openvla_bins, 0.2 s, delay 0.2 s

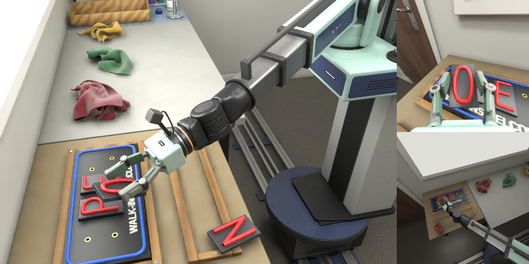R -154 100 707, -79 54 -28, -57 -48 67, 55. Camera 1398, -1 -82 -58

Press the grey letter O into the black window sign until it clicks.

118 143 122 139 160 123 112
